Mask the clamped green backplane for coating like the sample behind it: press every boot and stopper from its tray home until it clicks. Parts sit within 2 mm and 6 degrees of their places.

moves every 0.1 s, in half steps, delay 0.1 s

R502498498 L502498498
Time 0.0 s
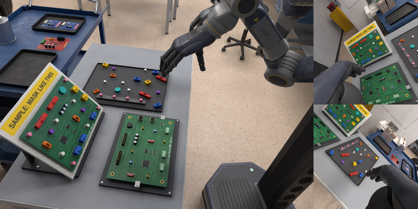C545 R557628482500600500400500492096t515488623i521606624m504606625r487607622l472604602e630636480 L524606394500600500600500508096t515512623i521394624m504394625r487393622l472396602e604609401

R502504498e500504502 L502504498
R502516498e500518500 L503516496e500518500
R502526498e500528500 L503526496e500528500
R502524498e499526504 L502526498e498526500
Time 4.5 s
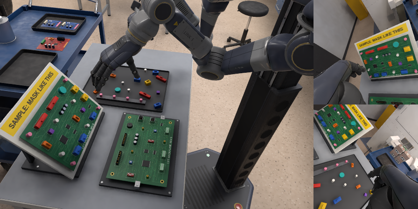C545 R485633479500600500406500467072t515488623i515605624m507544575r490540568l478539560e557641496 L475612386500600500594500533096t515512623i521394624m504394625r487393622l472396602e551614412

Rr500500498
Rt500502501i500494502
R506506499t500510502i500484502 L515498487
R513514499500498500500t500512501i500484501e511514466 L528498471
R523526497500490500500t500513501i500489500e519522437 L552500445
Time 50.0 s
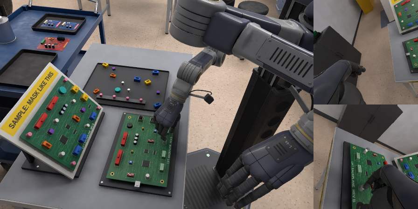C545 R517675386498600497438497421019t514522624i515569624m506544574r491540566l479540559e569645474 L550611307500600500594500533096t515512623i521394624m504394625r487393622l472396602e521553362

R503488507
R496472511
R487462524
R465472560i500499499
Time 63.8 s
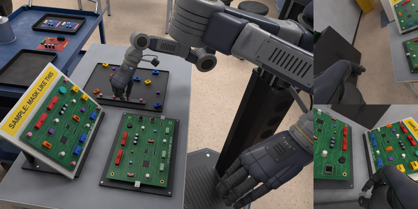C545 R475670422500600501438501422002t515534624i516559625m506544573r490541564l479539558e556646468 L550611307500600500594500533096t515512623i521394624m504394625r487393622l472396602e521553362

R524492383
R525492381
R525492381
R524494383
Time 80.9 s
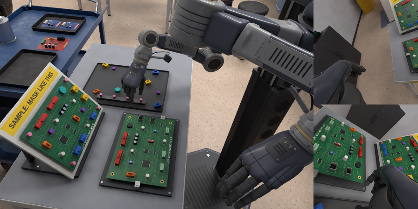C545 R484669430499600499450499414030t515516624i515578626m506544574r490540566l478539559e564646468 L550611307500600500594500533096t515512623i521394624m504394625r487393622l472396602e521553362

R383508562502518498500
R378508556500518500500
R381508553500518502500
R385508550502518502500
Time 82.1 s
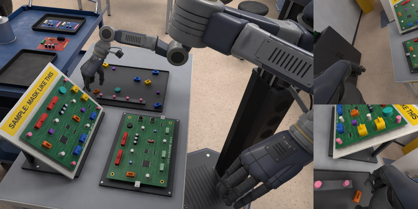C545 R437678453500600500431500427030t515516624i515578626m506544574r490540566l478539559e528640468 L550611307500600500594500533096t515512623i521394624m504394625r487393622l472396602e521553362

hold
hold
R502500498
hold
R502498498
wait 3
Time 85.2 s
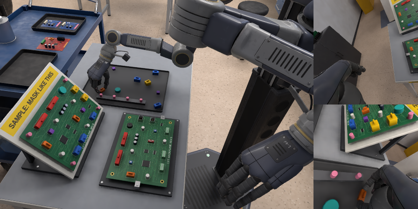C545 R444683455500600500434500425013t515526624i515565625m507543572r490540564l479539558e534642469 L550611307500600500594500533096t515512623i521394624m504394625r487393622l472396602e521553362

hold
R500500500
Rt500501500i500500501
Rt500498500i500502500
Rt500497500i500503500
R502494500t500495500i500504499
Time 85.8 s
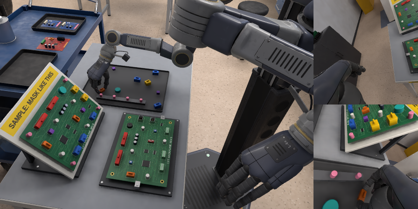C545 R443683455500600500434500425015t515525624i515566625m507543572r490540564l479539558e533642469 L550611307500600500594500533096t515512623i521394624m504394625r487393622l472396602e521553362

R502486500t500497500i500506500m500500501r500500501
R502472500l500500501
R502462500
R502464500m500500501r500500501
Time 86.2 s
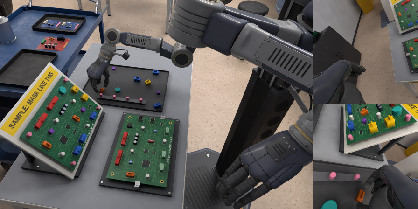C545 R443681455500600500434500425021t515521624i515571625m507543573r490540565l479539558e533642469 L550611307500600500594500533096t515512623i521394624m504394625r487393622l472396602e521553362

R502470500498500500500
R502482500
hold
hold
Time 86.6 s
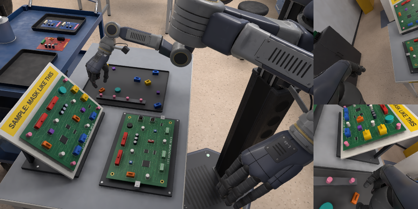C545 R443674455500600500434500425022t515521624i515572625m507543574r490540566l479539559e532641469 L550611307500600500594500533096t515512623i521394624m504394625r487393622l472396602e521553362

R502498500500504500500
R502496500500512500500t500501500i500499500m500501500r500500499
R502494500500532500500t500499500i499500500r500501500
R502492500500552500500t500501500i500499500r500500499
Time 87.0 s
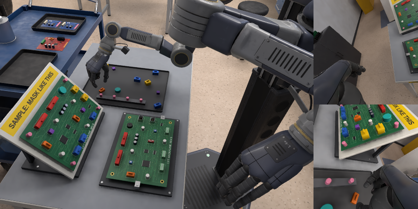C545 R443674455500600500426500433021t515521624i515572625m507544574r490540566l479539559e534642468 L550611307500600500594500533096t515512623i521394624m504394625r487393622l472396602e521553362

R504494501500560500500i499500500r500500501
R506498501500562500500i500501500
R504504501500564500500i500501500
R502506500502564500500
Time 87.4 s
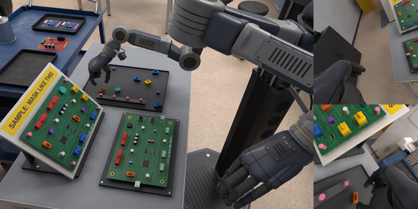C545 R444673456500600499405500468021t515522624i515572625m507544574r490540566l479539559e540644466 L550611307500600500594500533096t515512623i521394624m504394625r487393622l472396602e521553362

R502506500502562500500i500499500
R502506500500562502500
R502508500500564502500
R502508500500564500500
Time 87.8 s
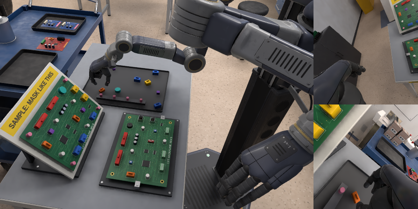C545 R444675456500600500401500515021t515522624i515572625m507544574r490540566l479539559e545645464 L550611307500600500594500533096t515512623i521394624m504394625r487393622l472396602e521553362

R500506500500564500500
R502506500500560500500
R502506500500546500500
R502504500500530500500
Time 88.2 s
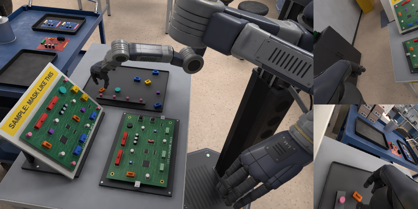C545 R444677456500600500420500559021t515522624i515572625m507544574r490540566l479539559e540644460 L550611307500600500594500533096t515512623i521394624m504394625r487393622l472396602e521553362

R502502500500516500500
R502502502500508500500
hold
hold
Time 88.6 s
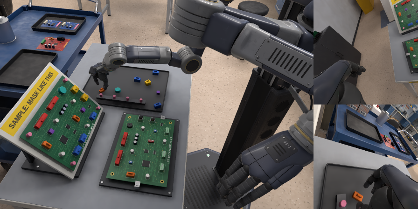C545 R444678456499600500425500566021t515522624i515572625m507544574r490540566l479539559e539643459 L550611307500600500594500533096t515512623i521394624m504394625r487393622l472396602e521553362

hold
R502514500t500507500i500492500
R500528500t500511500i500488500
R500526500i501488500
R502516500t500509501i501494500
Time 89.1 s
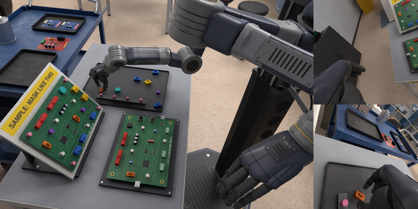C545 R444681455500600500425500566012t515528624i515565626m507544574r490540566l479539559e539643459 L550611307500600500594500533096t515512623i521394624m504394625r487393622l472396602e521553362

R502508500t500502500i501496500
Rt500499500r500500499
Rt500498499
Ri500498499m500500499l500500499
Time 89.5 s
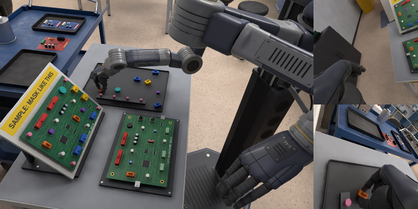C545 R443683455499600500425500566005t515532624i516559626m507544574r490540566l479539559e540644460 L550611307500600500594500533096t515512623i521394624m504394625r487393622l472396602e521553362

Rr500500499
Rt500502500i500498500
Ri500498500r500500499
Rm500500499
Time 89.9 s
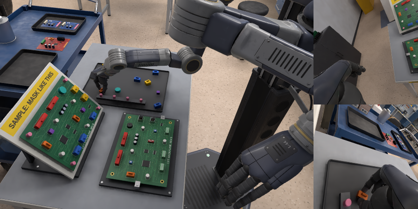C545 R443683455500600500425500566005t515531624i516558626m507544573r490540565l478539558e540644460 L550611307500600500594500533096t515512623i521394624m504394625r487393622l472396602e521553362

R502498500500500498500
hold
R502494500
R502486500
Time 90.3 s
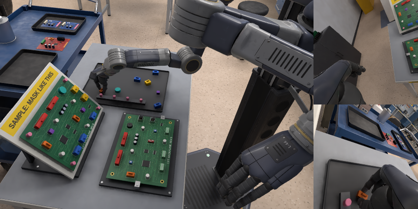C545 R444683455501600500425500566005t515531624i516558626m507544572r490540565l478539558e539643459 L550611307500600500594500533096t515512623i521394624m504394625r487393622l472396602e521553362

R502472498500496502500
R508460493500486502500
R530452476500466500500
R552448458500446500500
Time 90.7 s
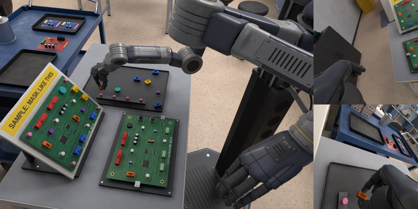C545 R446675453500600500417500556005t515531624i516558626m507544572r490540565l478539558e542644460 L550611307500600500594500533096t515512623i521394624m504394625r487393622l472396602e521553362

R567460442500436500500
R573476431500434500500
R572486427500434500500
R571490425500434498500
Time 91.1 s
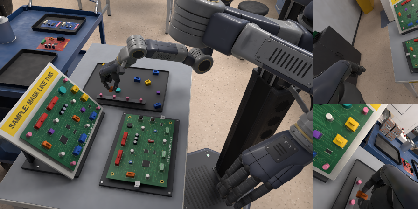C545 R461669438499600501400499510005t515531624i516558626m507544572r490540565l478539558e554646465 L550611307500600500594500533096t515512623i521394624m504394625r487393622l472396602e521553362

R566494420498434498500
R562496417498434500500
R560498416498434500500
R560498416500434500500
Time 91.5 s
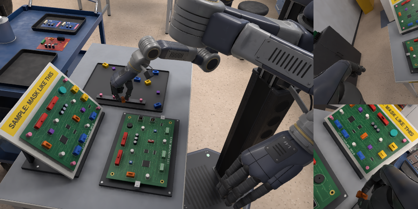C545 R474668420500600500408500461005t515531624i516558626m507544572r490540565l478539558e560647468 L550611307500600500594500533096t515512623i521394624m504394625r487393622l472396602e521553362

R560498416500434500500
R560500416498436498500
R558500416498436498500
R558498416500434500500
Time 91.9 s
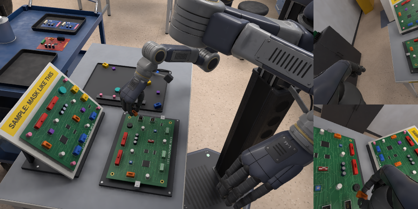C545 R487668402500600500438500422005t515531624i516558626m507544572r490540565l478539558e557647467 L550611307500600500594500533096t515512623i521394624m504394625r487393622l472396602e521553362

R560498416500434500500
R557504420498438500500
R546516436498452500500
R531528457500470500500
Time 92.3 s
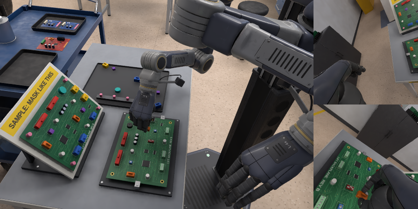C545 R499669384500600500478500402005t515531624i516558626m507544572r490540565l478539558e550646463 L550612307500600500594500533096t515512623i521394624m504394625r487393622l472396602e521553362

R517530479500484500500
R508524493498494500500
R502514500498498500500
hold
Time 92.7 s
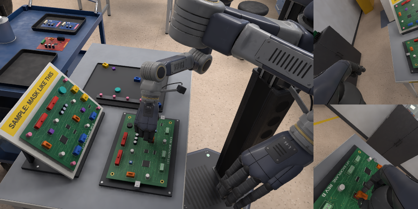C545 R501675381500600500486500401005t515531624i516558626m507544572r490540565l478539558e550646463 L550611307500600500594500533096t515512623i521394624m504394625r487393622l472396602e521553362

hold
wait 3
R501500504
hold
R502498502
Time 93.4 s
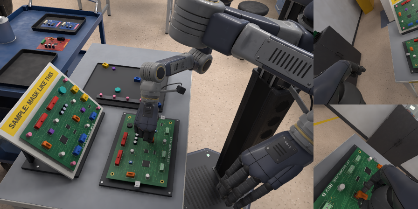C545 R501675381500600500486500401005t515531625i516558626m507544572r490540565l478539558e550646463 L550611307500600500594500533096t515512623i521394624m504394625r487393622l472396602e521553362

hold
hold
R504500501500504500500
R504500499500508500500
R504504499500506500500
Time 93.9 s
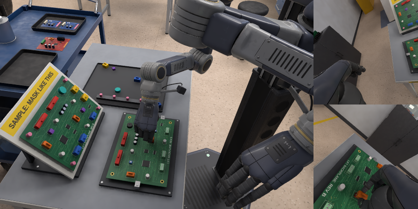C545 R501675381500600500484500401005t515531625i516558626m507544572r490540565l478539558e551646463 L550612307500600500594500533096t515512623i521394624m504394625r487393622l472396602e521553362

R502510500
R502512502
R502510502
R502506502
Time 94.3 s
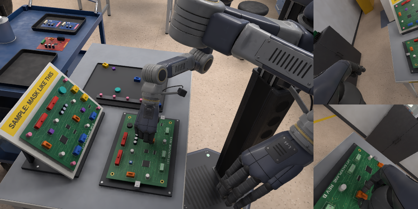C545 R501677381500600500482500402005t515531625i516558626m507544572r490540565l478539558e551646464 L550611307500600500594500533096t515512623i521394624m504394625r487393622l472396602e521553362

R502504500
hold
hold
hold
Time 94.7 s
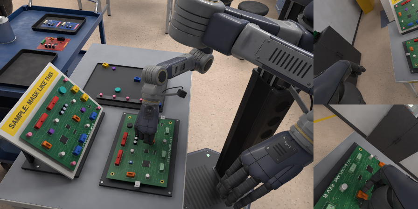C545 R501678381500600500482500402005t515531625i516558626m507544572r490540565l478539558e552646464 L550611307500600500594500533096t515512623i521394624m504394625r487393622l472396602e521553362

R502500502t500501500i500499500
Rt500501500i500499500
Rt500498500i500501500
Rt500497500i500503500
R502486502t500496500i499504500
R502472502t500493500i499510500m500500501
R501470504t500491500i499513500r500500501l500500501
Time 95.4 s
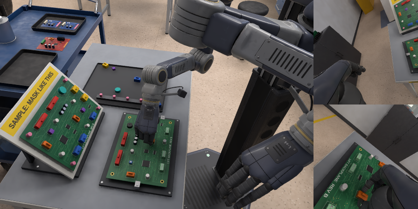C545 R501676381500600500482500402010t514527625i515561626m507544572r490540565l478539558e551646463 L550612307500600500594500533096t515512623i521394624m504394625r487393622l472396602e521553362

R502480509t501494500m500500501
R502490521m499500501r500500501
R504498531
R506500532
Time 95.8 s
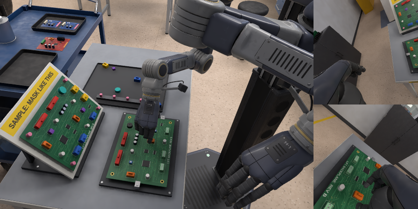C545 R501673384500600500482500402023t515520625i515573626m506544574r490540566l478539559e553646465 L550612307500600500594500533096t515512623i521394624m504394625r487393622l472396602e521553362

R505500526
R503506515
R501516506
R502522502
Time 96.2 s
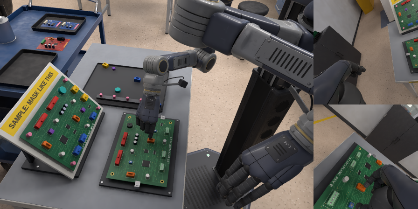C545 R502673388500600500482500402024t515520625i515573626m506544574r490540566l478539559e555646466 L550611307500600500594500533096t515512623i521394624m504394625r487393622l472396602e521553362

R502524502i500499499
R503524505
R503518507
R503502507
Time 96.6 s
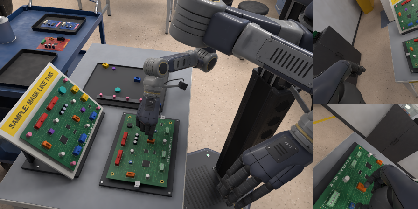C545 R502675388499600498482498402023t515520625i515573625m506544574r490540566l478539559e556646467 L550611307500600500594500533096t515512623i521394624m504394625r487393622l472396602e521553362

R501484506
R500470512
R496464528
R489476565500502500500
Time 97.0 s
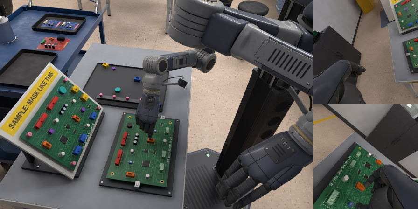C545 R501671390500600500482500402024t515520625i515574625m506544574r490540566l478539559e555647466 L549612307500600500594500533096t515512623i521394624m504394625r487393622l472396602e521553362

R482490598
R476500616
R476504617
R476506616502502498500
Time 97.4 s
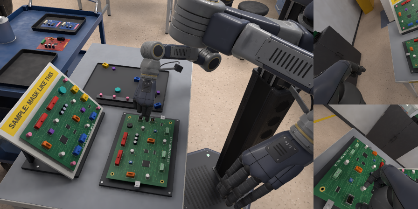C545 R497669411500600499481499402024t515520625i515574625m506544574r490540566l478539559e563646469 L550611307500600500594500533096t515512623i521394624m504394625r487393622l472396602e521553362

R474506615
R474508615
R476508616500500500500
R476506616500502500500
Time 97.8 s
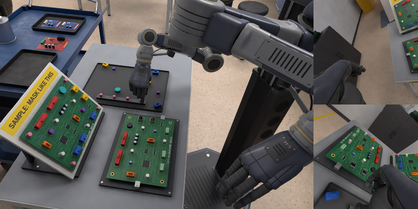C545 R492671436500600500480500402024t515520625i515574625m506544574r490540566l478539559e563646467 L550611307500600500594500533096t515512623i521394624m504394625r487393622l472396602e521553362

R476506617
R476506616
R475506611
R480508596
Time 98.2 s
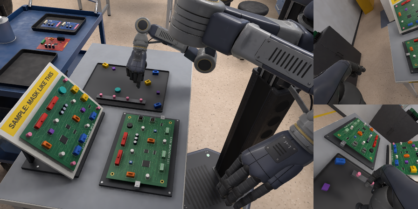C545 R486672461500600499479499402024t515520625i515574625m506544574r490540566l478539559e554646466 L550611307500600500594500533096t515512623i521394624m504394625r487393622l472396602e521553362

R485512574
R491516545
R497518524502502500500
R500512510
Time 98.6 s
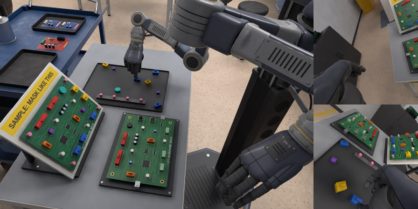C545 R483675475500600499479499402024t515520625i515574625m506544574r490540566l478539559e548646467 L550611307500600500594500533096t515512623i521394624m504394625r487393622l472396602e521553362

hold
hold
hold
hold
hold
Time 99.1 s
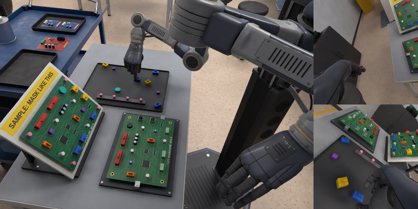C545 R483676476500600500479500402024t515520625i515574625m506544574r490540566l478539559e548646467 L550611307500600500594500533096t515512623i521394624m504394625r487393622l472396602e521553362

R502498498
hold
R502500498
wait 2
R502516500t500505499i500497500
R500532500t500513500i501489501
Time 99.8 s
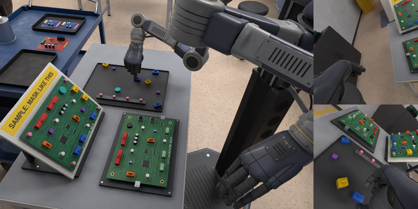C545 R483676476500600500479500402024t515520625i515574625m506544574r490540566l478539559e548646467 L550611307500600500594500533096t515512623i521394624m504394625r487393622l472396602e521553362

R500530500i500489500
R502520500t500510500i501488500
Rt500501499i500497499l501500500
R502502500t500500499i500499500
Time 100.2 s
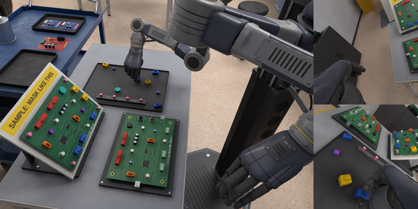C545 R483682476500600500479500402006t515532625i515563626m506544574r490540566l478539559e549646467 L550611307500600500594500533096t515512623i521394624m504394625r487393622l472396602e521553362

Rt500501499i500499499
Rm500499499r500500499l500500499
hold
hold
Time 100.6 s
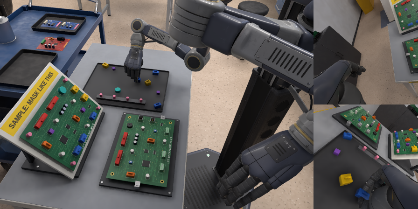C545 R483683476500600500479500402006t515532624i516561625m506544574r490540565l479539559e549646467 L550611307500600500594500533096t515512623i521394624m504394625r487393622l472396602e521553362

Rm500500499
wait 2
R502498500
R502492500
R502484498
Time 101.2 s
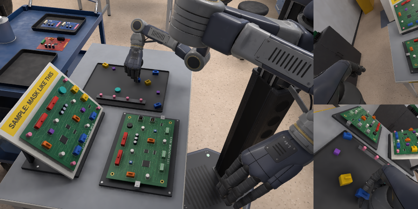C545 R483683476500600500479500402006t515532624i516561625m506544573r490540565l479539558e549646467 L550611307500600500594500533096t515512623i521394624m504394625r487393622l472396602e521553362

R503470495500504500500
R507456485500510500500
R518454444500526500500
R529460402500544500500
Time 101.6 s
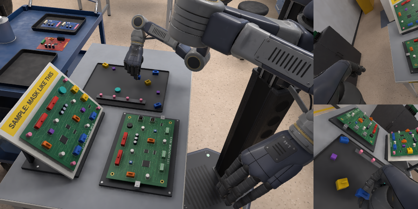C545 R484675473500600500472500404006t515532624i516561625m506544573r490540565l479539558e554646466 L550611307500600500594500533096t515512623i521394624m504394625r487393622l472396602e521553362

R537474379500552500500
R539486371500552500500
R539494371500552500500
R537494371500552502500
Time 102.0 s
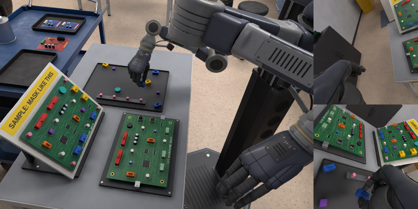C545 R490671450501600501443502418005t515532624i516561625m506544573r490540565l479539558e573645468 L550611307500600500594500533096t515512623i521394624m504394625r487393622l472396602e521553362

R534494374498550502500
R533494378498548502500
R535494381498548502500
R535494383498548502500
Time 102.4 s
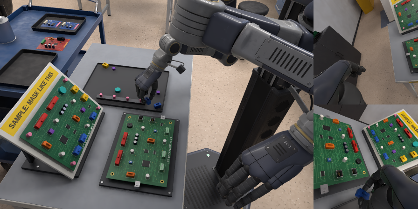C545 R498670419501600501414501448005t515532624i516561625m506544573r490540565l479539558e578644476 L550611307500600500594500533096t515512623i521394624m504394625r487393622l472396602e521553362

R535494381498550500500
R536494375500552500500
R535494372500552502500
R534492374500552502500
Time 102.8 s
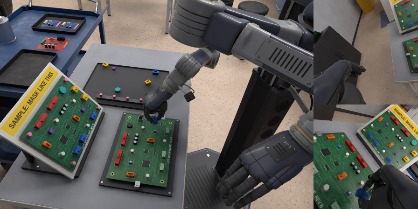C545 R506669392500600501401500483005t515532624i516561625m506544573r490540565l479539558e548646464 L550611307500600500594500533096t515512623i521394624m504394625r487393622l472396602e521553362

R533496388498546500500
R529504408498532500500
R520516441498518498500
R510522473498508498500
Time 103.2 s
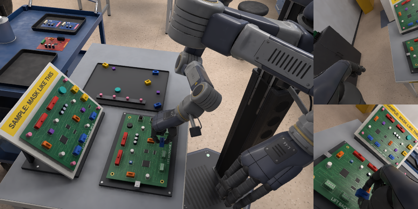C545 R512669369499600501401499512005t515532624i516561625m506544573r490540565l479539558e536638441 L550612307500600500594500533096t515512623i521394624m504394625r487393622l472396602e521553362

R503520495
R500510502498500500500
R500502502
hold
